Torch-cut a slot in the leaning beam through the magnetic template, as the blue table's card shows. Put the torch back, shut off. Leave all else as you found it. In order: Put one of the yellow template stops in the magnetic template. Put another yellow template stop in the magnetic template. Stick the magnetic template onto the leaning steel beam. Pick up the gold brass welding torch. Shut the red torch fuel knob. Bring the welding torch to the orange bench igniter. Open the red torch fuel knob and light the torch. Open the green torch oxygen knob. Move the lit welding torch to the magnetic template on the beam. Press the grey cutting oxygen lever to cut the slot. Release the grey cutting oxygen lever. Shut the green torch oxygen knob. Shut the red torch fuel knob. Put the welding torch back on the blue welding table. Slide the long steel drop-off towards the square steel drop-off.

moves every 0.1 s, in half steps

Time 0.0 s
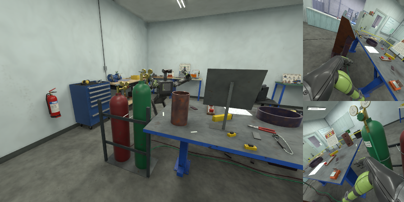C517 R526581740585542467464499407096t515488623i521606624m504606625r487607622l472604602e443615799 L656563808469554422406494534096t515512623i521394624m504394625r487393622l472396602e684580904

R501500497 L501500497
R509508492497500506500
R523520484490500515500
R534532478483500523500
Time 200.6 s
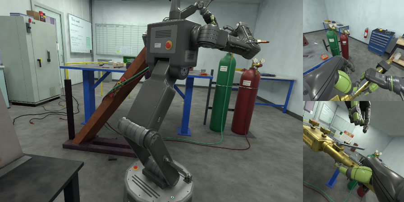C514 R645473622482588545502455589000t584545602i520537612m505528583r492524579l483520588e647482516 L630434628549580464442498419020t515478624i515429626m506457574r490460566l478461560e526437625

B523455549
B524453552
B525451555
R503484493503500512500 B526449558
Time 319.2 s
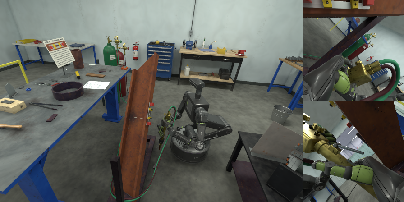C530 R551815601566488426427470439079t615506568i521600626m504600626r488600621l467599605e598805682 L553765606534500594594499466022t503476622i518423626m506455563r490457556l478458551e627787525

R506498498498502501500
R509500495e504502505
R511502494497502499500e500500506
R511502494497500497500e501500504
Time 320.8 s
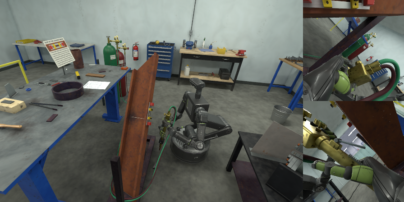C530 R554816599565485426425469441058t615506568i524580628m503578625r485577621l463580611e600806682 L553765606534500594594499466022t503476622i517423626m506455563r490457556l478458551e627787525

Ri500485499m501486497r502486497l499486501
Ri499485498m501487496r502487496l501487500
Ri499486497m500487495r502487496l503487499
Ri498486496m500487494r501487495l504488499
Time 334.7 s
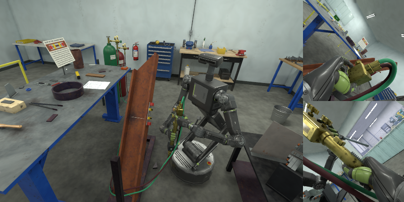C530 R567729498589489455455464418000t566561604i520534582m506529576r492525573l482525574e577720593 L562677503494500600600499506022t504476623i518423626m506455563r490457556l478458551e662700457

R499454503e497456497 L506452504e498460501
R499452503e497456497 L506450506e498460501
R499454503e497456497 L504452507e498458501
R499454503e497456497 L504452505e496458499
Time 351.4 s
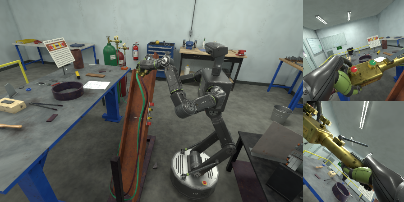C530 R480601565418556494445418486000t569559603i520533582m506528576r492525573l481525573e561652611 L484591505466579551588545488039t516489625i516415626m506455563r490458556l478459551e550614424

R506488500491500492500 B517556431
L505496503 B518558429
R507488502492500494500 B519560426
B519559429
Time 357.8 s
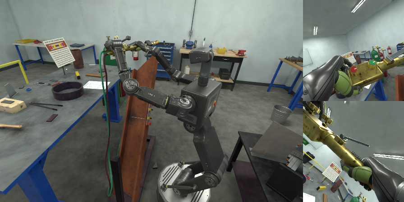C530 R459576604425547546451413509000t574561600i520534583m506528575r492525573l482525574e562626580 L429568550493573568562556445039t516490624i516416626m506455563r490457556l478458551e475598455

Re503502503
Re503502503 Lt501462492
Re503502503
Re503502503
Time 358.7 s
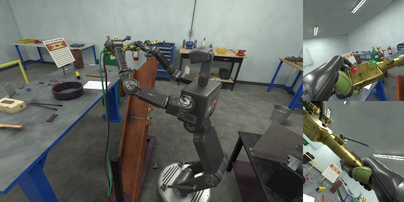C530 R459575604424546547452413509000t574561600i520534583m506528575r492525573l482525574e562626580 L429567550492573568562557446040t515490624i516416626m506455563r490457556l478458551e475598455

R503454497497498505500e498484501 L512454498511498507500e507486508
R505446496499498503500e500470500 L516450497511498507500
R507440496500496500500e501468497 L516450499509498508500
R508440498500496500500e500466500 L515450500508498506500e515480520
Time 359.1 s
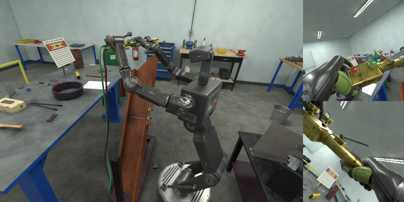C530 R459565605422540547456410504000t574560600i520534583m506528575r492525573l482525574e561621580 L430558550488569571561562450040t514490624i516416626m506455563r490457556l478458551e476594455

R506444498498498501500 L515452500508500506500
R506446500499498498500 L515454501508500506500
R510436497500496500500 L516446499511498507500t504461491i503535492
R510442497500496500500 L516452499511498507500
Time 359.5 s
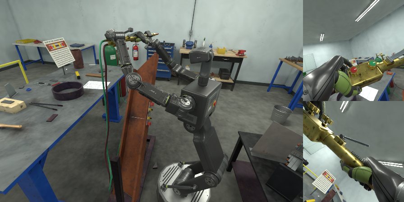C530 R459554606420536548458409500000t574560600i520534582m506528575r492525573l482525574e561612579 L431549550485565575560566454040t514490624i515416626m506455563r490457556l478458551e479590458

R508448498 L515454500508498506500
R507454496498498501500 L513460500508500506500
R509464495 L512470498
R506480494495498497500e505494503 L510482499
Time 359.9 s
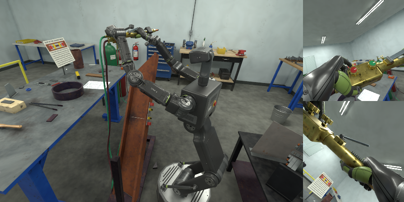C530 R459547606419533548460408497000t574560600i520534582m506528575r492525573l482525574e561606577 L432543551484563576559568456040t514490624i514416626m506455563r490457556l478458551e481587460

R506490494e506496504
R506492494e503498503
Re503498503
Re503498503
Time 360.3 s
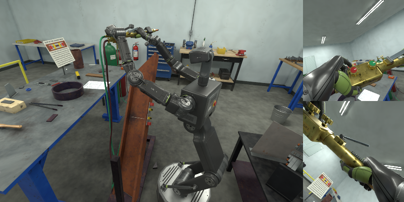C530 R459547607419533548460408496000t574560600i520534582m506528575r492525573l482525574e561606578 L432543551484563576559568456040t514490624i514416626m506455563r490457556l478458551e481587460

Re503498503
Re503498503
Re503498503
Re503498501
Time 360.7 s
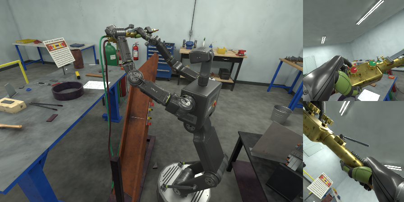C530 R459547606419533548460408496000t574560600i520534583m506528575r492525573l482525574e561606578 L432543551484562576559568456040t514490624i514416626m506455563r490457556l478458551e481587460

Re503498501
Re503498501
Re503498501
Re503498501
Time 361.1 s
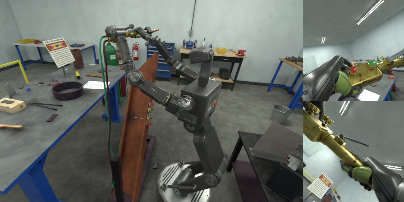C530 R459547606419533548460408496000t574560599i520534583m506528575r492525573l482525574e561606578 L432543551484563576559568456040t514490624i514416626m506455563r490457556l478458551e481587460

Re503498501
Re503498501
Re503498501
Re503498501
Re503498501 B501498500
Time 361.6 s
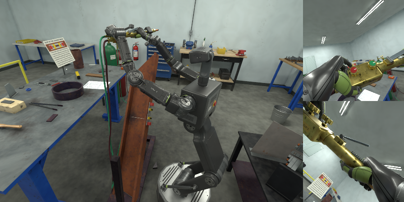C530 R459547606419533548460408496000t574560600i520534583m506528575r492525573l482525574e561606578 L432543551484562576559568456040t514490624i514416626m506455563r490457556l478458551e481587460

Re503498501 B503493501
Re503498501 B505486502
Re503498501 B508479502
Re503498501 B511473502
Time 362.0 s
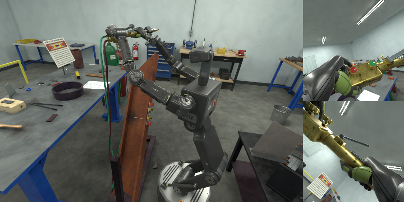C530 R459547610419533548460408496000t574560600i520534583m506528575r492525573l482525574e562606583 L432543554484562577559568457040t514490624i514416626m506455563r490457556l478458551e483587465

Re503498501 B513467502
Re500498500 B515462503
Re500498500 B518456504
Re500498500 B520452504
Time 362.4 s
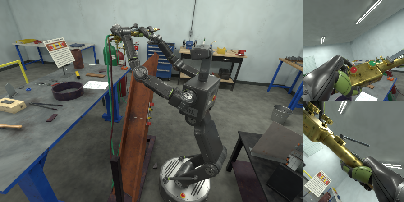C530 R463547627418533547461408496000t574560599i520534583m506528575r492525573l482525574e566606600 L437543571483562576559568457040t514490624i514416626m506455563r490457556l478458551e488586481

Re500498500 B521448505
Re503498501 B523443505
Re503498501 B524439505
Re503498501 B525437505
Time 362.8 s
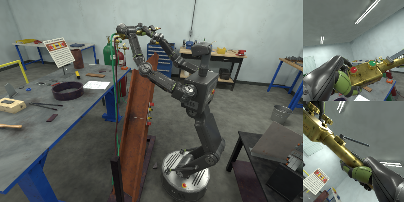C530 R467547646418533546461408495000t575560599i520534583m506528575r492525573l482525574e572606624 L442543590482562576560568458040t514490624i514416626m506455563r490457556l478458551e495587505

Re503498501 B526435506
Re503498501 B527434506
Re501498502 B527433506
Re503498501 B527433506
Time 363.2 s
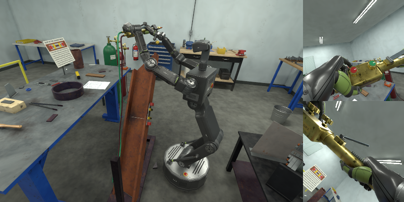C530 R473547675417533544461408495000t575560599i520534583m506528575r492525573l482525574e578606654 L449543618481563576560568459040t514490624i514416626m506455563r490457556l478458551e503587532

Re503498501 B527433506
Re503498501 B527435506
Re503498501 B526436506
Re503498501 B524439505
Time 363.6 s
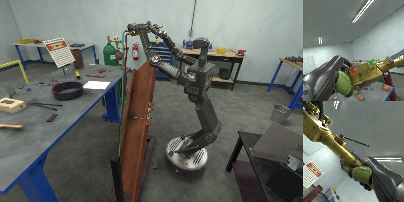C530 R479547706416533543461408494000t575560599i520534583m506528575r492525573l482525574e583606683 L456543648479563575561568460040t514490624i514416626m506455563r490457556l478458551e510587560

Re503498501 B523442505
Re503498501 B522446505
Re503498501 B521449505
Re503498501 B518454504
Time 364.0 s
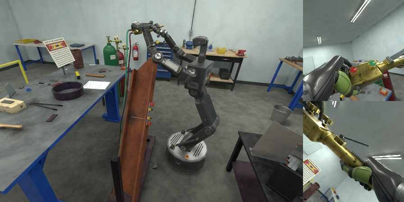C530 R483547727415533542461408493000t575560599i520534583m506528575r492525573l482525574e587606708 L460543669478563575562568461040t514490624i514416626m506455563r490457556l478458551e516587584

Re503498501 B516459503
Re503498501 B514466503
Re503498501 B512471503
Re501498502 B509477502
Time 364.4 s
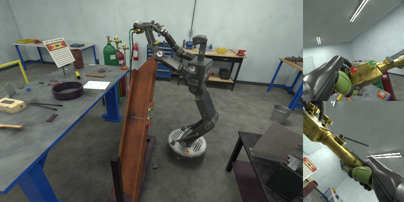C530 R485547745415533541461408493000t575560599i520534583m506528575r492525573l482525574e590606724 L463543687477563575562568462040t514490624i514416626m506455563r490457556l478458551e520587599

Re501498502 B507483501
R505490488492498496500e503502503 B504490501
Re501500504
Re503502503
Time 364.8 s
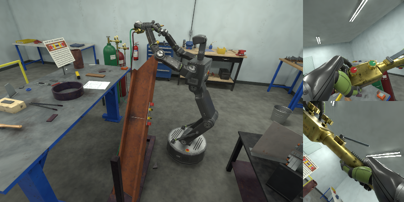C530 R486547750415533540461408493000t575560599i520534583m506528575r492525573l482525574e590606730 L464543692477563574562568462040t514490624i515416626m506455563r490457556l478458551e521587604

Re503502503
R505490490e503502503
Re503502503
Re503502503
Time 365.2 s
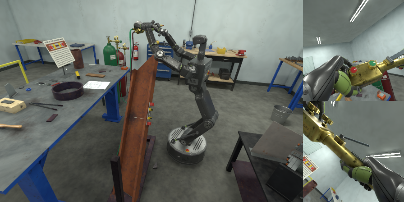C530 R486547748415533540461408493000t575560599i520534583m506528575r492525573l482525574e590606729 L464543690477562575562568462040t514490624i515416626m506455563r490457556l478458551e521587604

Re503502503
Re503502503
Re503502503
Re503502503
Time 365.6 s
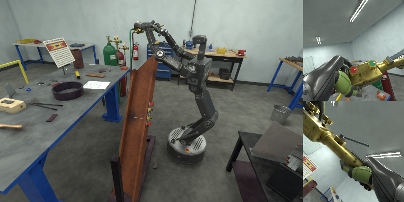C530 R486547749415533540461408493000t575560599i520534583m506528575r492525573l482525574e590606729 L464543691477562575562568462040t514490624i515416626m506455563r490457556l478458551e521587605

hold
hold
hold
hold
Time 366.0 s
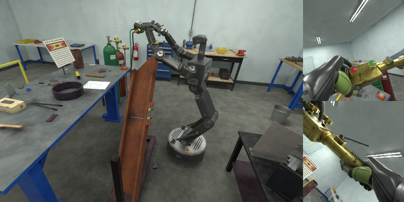C530 R485547749415533540461408493000t575560599i520534582m506528575r492525573l482525574e590606729 L464543691477562575562568462040t514490624i514416626m506455563r490457556l478458551e521587605

hold
hold
hold
hold
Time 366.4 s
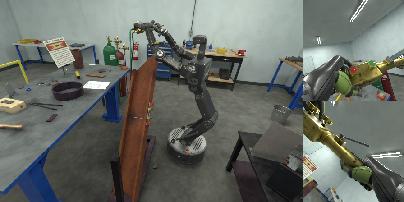C530 R485547749415533540461408493000t575560599i520534582m506528575r492525573l482525574e590606729 L464543691477562575562568462040t514490624i514416626m506455563r490457556l478458551e521587605

hold
hold
hold
hold
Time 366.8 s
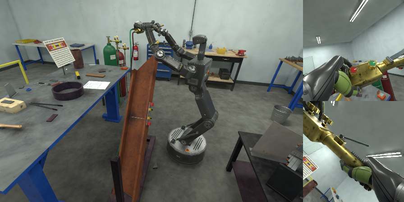C530 R485547749415533540461408493000t575560599i520534582m506528575r492525573l482525574e590606729 L464543691477562575562568462040t514490624i514416626m506455563r490457556l478458551e521587605

hold
hold
hold
hold
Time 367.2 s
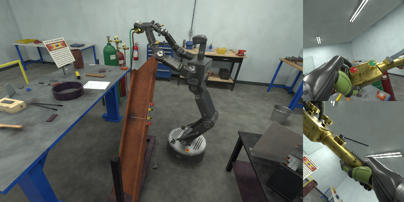C530 R485547749415533540461408493000t575560599i520534582m506528575r492525573l482525574e590606729 L464543691477562575562568462040t514490624i514416626m506455563r490457556l478458551e521587605

hold
hold
hold
hold
